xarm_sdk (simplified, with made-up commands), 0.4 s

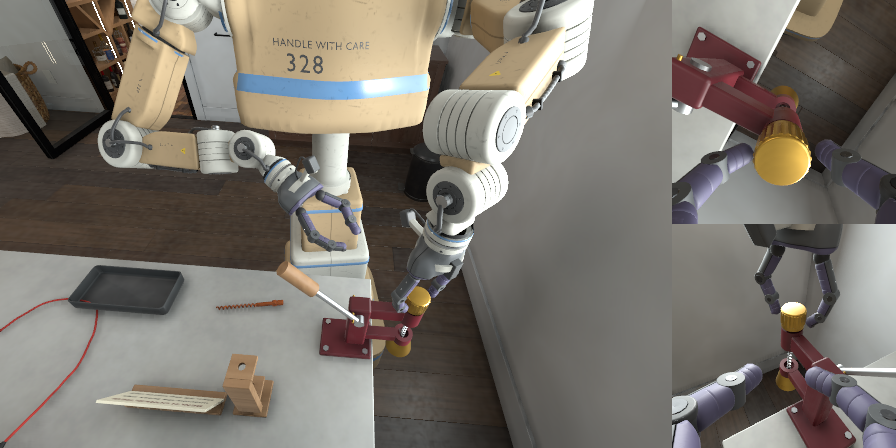R 355 -5 222, 58 70 -42, 77 -64 0, 32, tips 0 -25 146, 0 24 146. L 466 108 177, 0 0 -100, -38 93 0, 46, tips 0 32 146, 0 -31 147. Base. Camera 724 -80 619, -71 11 -70, 11 99 4
right.set_servo_cartesian([355.4, -4.9, 221.7, 180.0, -64.9, 50.3])
right.set_gripper_position(215)
right.move_thumb(0.0, -24.7, 146.0)
right.move_index(0.0, 23.8, 146.5)
left.set_servo_cartesian([466.3, 107.7, 177.4, 179.8, 0.0, -157.8])
left.set_gripper_position(310)
left.move_thumb(0.0, 31.7, 145.8)
left.move_index(0.0, -31.0, 146.6)
base.move(0.0, 0.0, 0.0)

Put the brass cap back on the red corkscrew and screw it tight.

right.set_servo_cartesian([355.1, -4.6, 220.8, 180.1, -64.9, 50.2])
right.set_gripper_position(217)
right.move_index(0.0, 23.9, 146.4)
left.set_servo_cartesian([466.5, 107.7, 176.3, 179.9, 0.0, -104.8])
left.set_gripper_position(314)
left.move_thumb(0.0, 31.8, 145.8)
left.move_index(0.0, -31.1, 146.6)
base.move(0.2, 0.1, 0.0)
